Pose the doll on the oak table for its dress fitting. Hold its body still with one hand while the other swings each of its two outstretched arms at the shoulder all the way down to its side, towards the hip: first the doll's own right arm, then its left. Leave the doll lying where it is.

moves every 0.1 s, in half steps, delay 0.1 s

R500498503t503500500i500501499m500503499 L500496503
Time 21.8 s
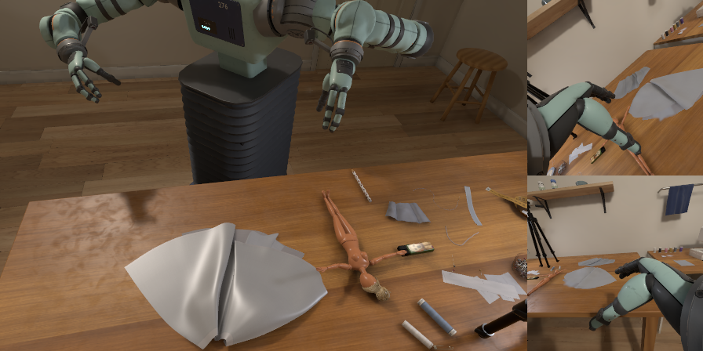C543 R413606430578559480489482402080t513490603i518589604m503590605e356602529 L536595395478595479499521598081t513510603i518411604m503411605e603581470

Rt519509500i501511495m500516496
Ri502511495m500520493
Rt515507499i503512494m500520491
Rt510503499i502509495m500518490
Rt506501499i501508495m500513492
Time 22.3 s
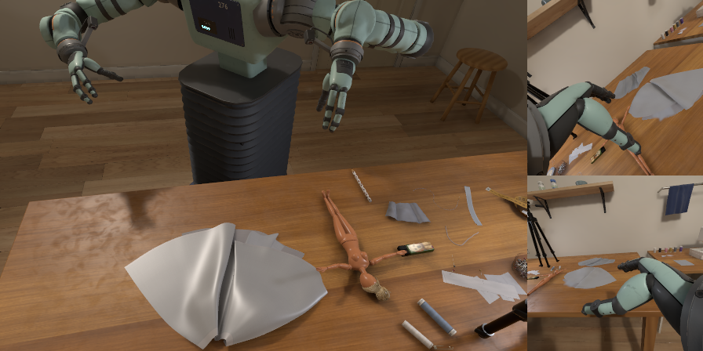C543 R413606430578559480489482402080t532498603i520601598m503614596e356602529 L536594395478595479499521598081t513510603i518411604m503411605e603581470

R500496503t505501499i501507494m500509494
Rt507500498i501507494m500507495
Rt508500498i501507494m500506496
Ri501507494m500505496
Rt505500499i501507494m501504497
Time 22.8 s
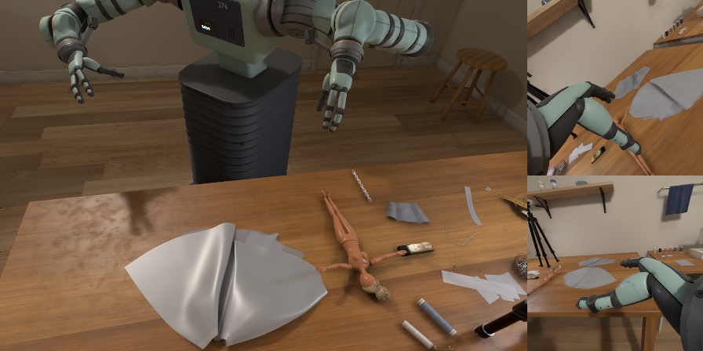C543 R413606430578559480489482402080t543498601i521610593m503627588e356602529 L536594396478595479498521598081t513510603i518411604m503411605e603581470

Rt503500499i501507494
Rt503500499i501507494
Rt504500498i501506493
Ri500506493
Rt503500499
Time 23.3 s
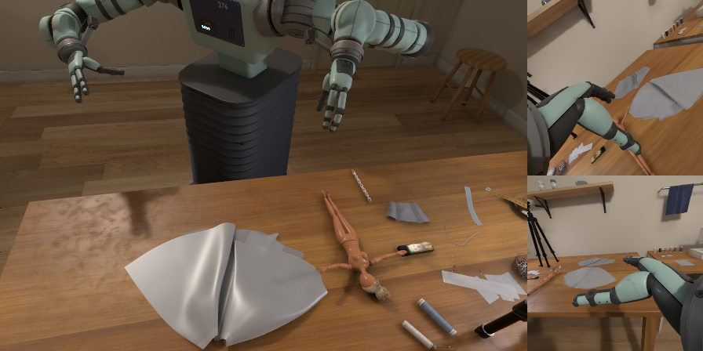C543 R413606430578559480489482402080t548497599i522617586m504629586e356602529 L536594396478595479498521598081t513510603i518411604m503411605e603581470

R499494504t503499499i500505494
Rt504499499
Rt505499498
Rt507500497i500501498
Rt508501496
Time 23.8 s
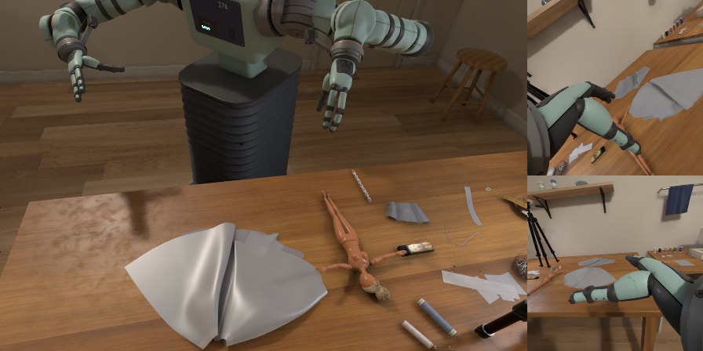C543 R413605430578559480489482402080t554496597i522621582m504629586e356602529 L536594396478595479498521598081t513510603i518411604m503411605e603581470

R500500503t508502496 L499500502
R500512503t507502496e495508496 L499510502e498504499
R500528500t507502496e488520495 L499526502e497516500
R498544499501500498500t506501496e485534493 L498542499501500498500e495512509
R497552500t506501496e484542494 L500550497e494438532
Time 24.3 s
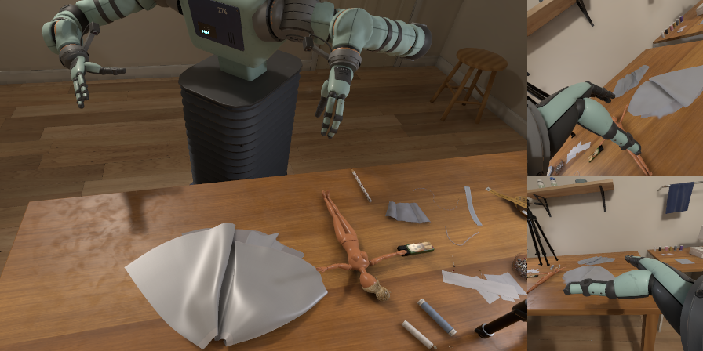C543 R413612430579559480488483402080t566499590i522619583m504629586e354606528 L536601395478595479499521598081t513510603i518411604m503411605e603583471

R499548502t506501496e484544494 L498554496504500498500e487420528
R499538504500500500500t506501496e484542492 L493556496505502497500e483478499
R502536504t506501496e484542492 L492564491505502497500e485526480
R503530503t507502495e484538492 L493562489505500497500e486538476
R503520503t507503494e482534490 L496550492505500497500e487536481
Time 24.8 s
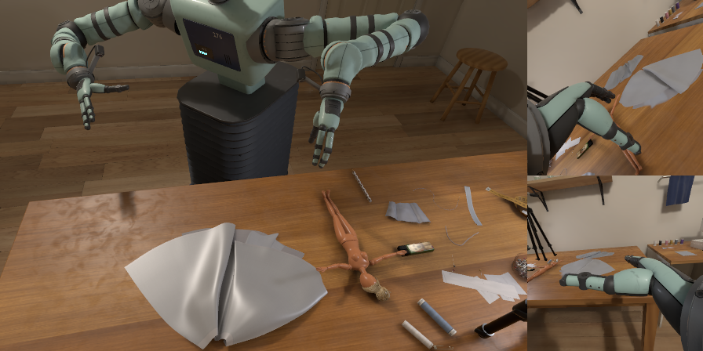C543 R413624430579559481488483402080t574500585i522619583m504629586e351616527 L535618393481597484500516599081t513510603i518411604m503411605e600576473

R502504504497500500500t508504492e484520492 L497526497e489528491
R502494507t507505492
Rt506504493
Rt505502495
Rt504502495
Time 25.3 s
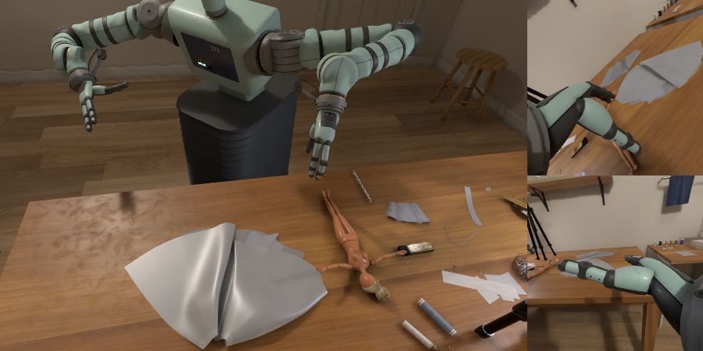C543 R413625430578559480488482402080t585506574i522619583m504629586e348620526 L534622392482597486500515599081t513510603i518411604m503411605e598582472

Rt505502494 L500500500
R508500499497498503500t506503491 L504500498500504497500t500494501i500506501m500506500
R524498499496494507500t506502490 L507498498498510496500t500489501i500511501m500512500e503516497
R543498499494490511500t507503487 L511498493497518495500t500489501i500512501m500512500e506530499
R561500499490486515500t507503486 L516498490495528491500t500488500i500511500m500512500e506540499
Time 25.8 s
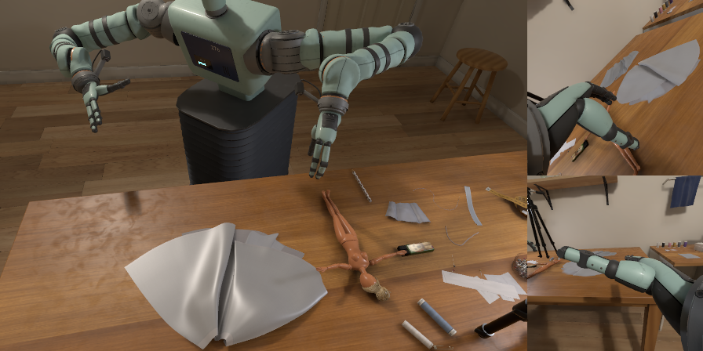C543 R417626430577561481492480402080t593509563i522620583m504629586e348620524 L535623391484598486506515599071t513503605i518419606m503418605e598583472

R567504498490484518500t506503486 L517500488496532489500t500494500i500503500m500501500e505546494
R567504498490484518500t505505486 L517502488496534489500t501480499i500512500m500506500e504546493
R568506499490484518500t503506488 L516504490495534488500t500498500i500502500m500503500e502548491
R567506498490484518500t502506491 L515504489495532488500t500487499i500508499m500506499e500538487
R567508498490484515500t501505493 L515504489495532488500t499507500i500497500m500501500e499524486
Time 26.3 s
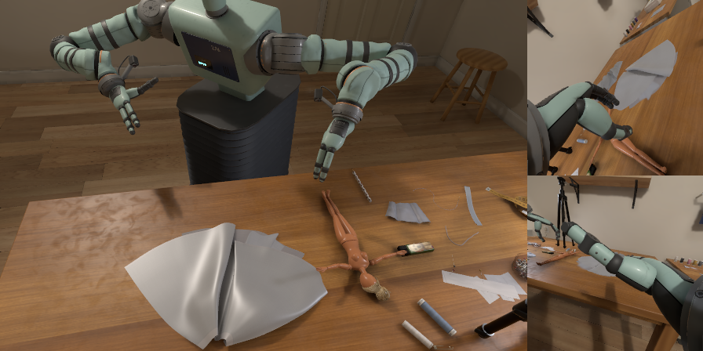C543 R437628428567573486513470405080t601517542i522620583m504629586e353621507 L540624387490598486541517590046t513488605i518431606m504428605e599598472

R565512500490484515500t501504495 L516506490496534486500i500497500e498518483
R565512500490484518500t500504498 L516506490497534487500t500508500
R565512500490484518500t499504500 L516506490496534489500
R565516500490484518500t499504501 L518510491495532488500
R567518498489484517500 L515510492495532488500
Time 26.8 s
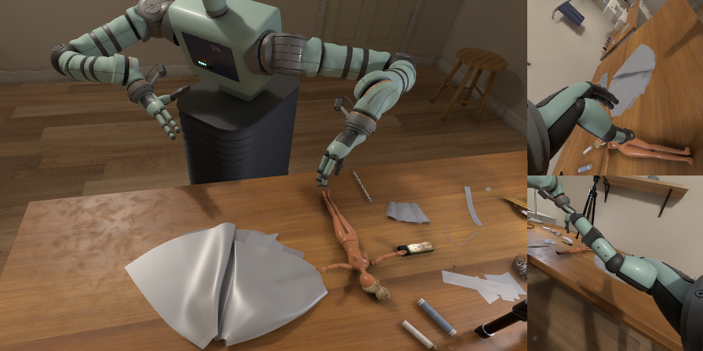C543 R455633427556582489533466412080t601524538i522620582m504629586e361620491 L545627383497599484569514571053t513493604i518428606m503428605e599603468

R567520498489484517500t500502499 L515512492495534488500
R568522499490482518500 L516514490495534488500
R568524499490484518500 L517514488495532488500
R568526499490486515500 L517518488495532488500
R567530501490486515500 L518522491495532488500
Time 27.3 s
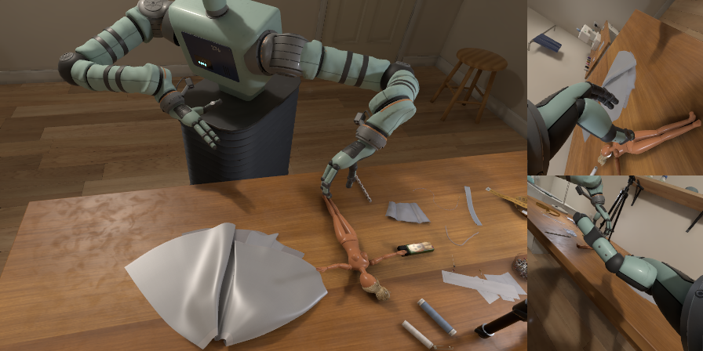C543 R472640426544589489550465421080t601526537i522620582m504629586e371619479 L550632380501598480587509548053t513494604i518428606m503428605e598606464

R564532501490486515500 L519524490495532488500
R557530500494488511500 L517528488496530489500
R547528500495492506500e544518482 L515528492498524490500
R536522501e535522490 L514528493498516493500
R524516502e524518494 L512526495498508496500
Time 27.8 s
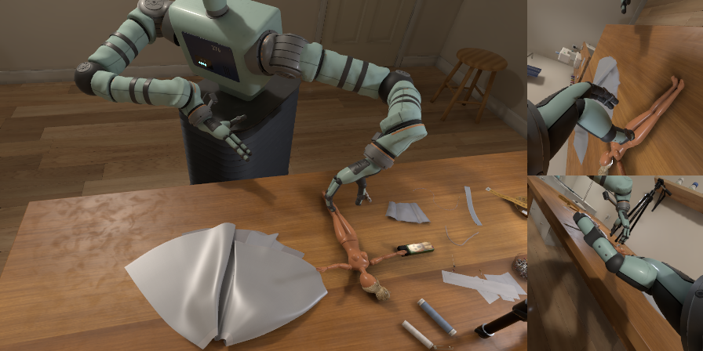C543 R489650425536592487562466429080t601526537i522620582m504629586e387622469 L555641376505597475598501521053t513494604i518428606m503428605e597610458

R513510503e515512497 L508518496
R505502504500500500500e506504499
Re503500500
hold
R499496502
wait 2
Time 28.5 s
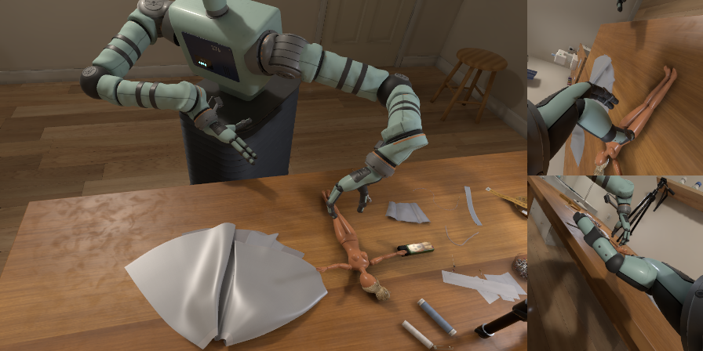C543 R490651425536592487562466429080t601526537i522621582m504629586e389623469 L556644375505597475598500520053t513494604i518428606m503428605e596611458

R499496502 L499494504
L499492504
L499494504
R499498502
hold
L500498503
L499512502500502500500
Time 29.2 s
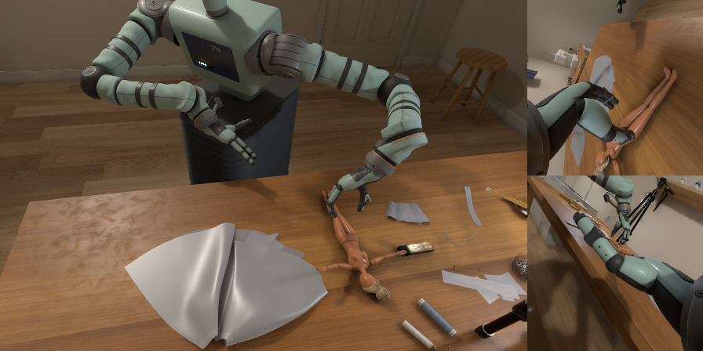C543 R490651425536592487562466429080t601526537i522621582m504629586e389623469 L556644376505597475598500520053t513494604i518428606m503428605e596611458

L496526502
L497532503500502500500
L500532503
L499526502
L497520503
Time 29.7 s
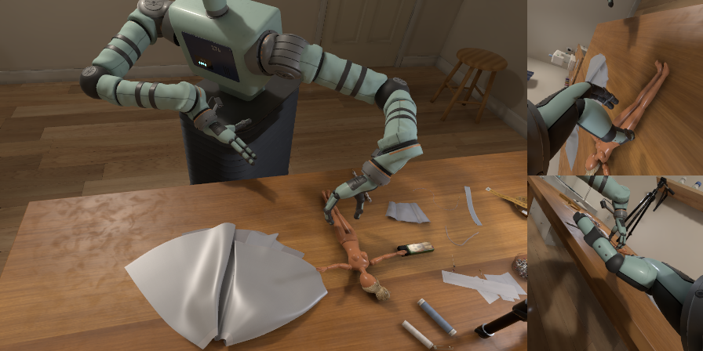C543 R490651425536592487562466429080t601526537i522621582m504629586e389623469 L556652375505597475598500519053t513494604i518428606m503428605e596616458

L500516503
L500510503
hold
hold
hold
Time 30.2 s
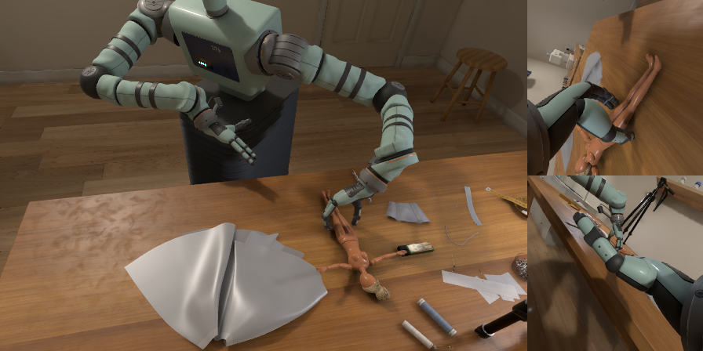C543 R490651425536592487562466429080t601526537i522621582m504629586e389623469 L556656375505597475598500519053t513494604i518428606m503428605e595618458

Lt500494500i500505500m500506500
Lt500488500i500510500m500511500
Lt500487500i500511500m500512500
Lt500489500i500511500m500510500
Lt500497499i500502499m500501499
Lt500493499i500503499m500502499
